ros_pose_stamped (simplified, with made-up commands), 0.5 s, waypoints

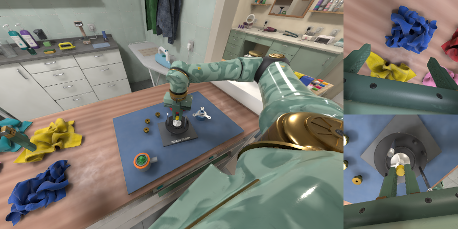R 397 -306 121, 0 -1 -100, -80 -60 1, 16. L 525 222 206, 0 0 -100, 0 100 0, 110. Base. Head -40 46. Camera 132 -52 515, 54 -44 -72, -64 -77 0
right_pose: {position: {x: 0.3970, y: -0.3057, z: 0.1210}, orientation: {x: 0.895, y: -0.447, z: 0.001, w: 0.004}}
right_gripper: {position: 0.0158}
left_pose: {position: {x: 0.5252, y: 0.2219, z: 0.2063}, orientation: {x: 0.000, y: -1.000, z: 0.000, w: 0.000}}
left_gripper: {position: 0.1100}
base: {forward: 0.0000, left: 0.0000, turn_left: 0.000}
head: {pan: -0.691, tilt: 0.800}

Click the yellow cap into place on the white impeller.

right_pose: {position: {x: 0.3970, y: -0.3057, z: 0.1070}, orientation: {x: 0.896, y: -0.444, z: 0.002, w: 0.004}}
right_gripper: {position: 0.0000}
left_pose: {position: {x: 0.5244, y: 0.2221, z: 0.2057}, orientation: {x: 0.001, y: -1.000, z: 0.000, w: 0.000}}
base: {forward: 0.0003, left: -0.0001, turn_left: 0.001}
head: {pan: -0.688, tilt: 0.800}
